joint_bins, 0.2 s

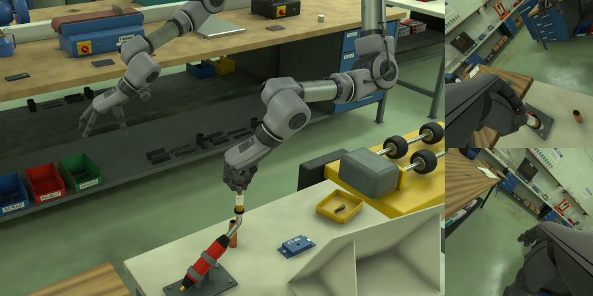R joints 50 -13 22 140 34 -139, 704 -46 1014, 14 -7 -99, 98 -15 15, 96, tips 15 -12 123, 26 105 124, 5 106 125, -16 106 122, -40 102 103. L joints 7 27 90 42 -63 -27, 505 400 1030, -1 1 -100, -91 41 1, 0, tips 15 -39 123, 21 -55 125, 5 -50 123, -12 -42 56, -28 -40 51. Torso joints 714. Camera 1009 1249 1685, -41 -77 -49, -88 47 0

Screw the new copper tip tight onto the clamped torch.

128 128 129 128 128 128 255 128 128 128 128 128 128 128 128 128 128 128 128 128 128 128 157 133 91 175 85 26 0 128 128 128 128 128 128 128 128 128 128 128 128 128 128 128 128
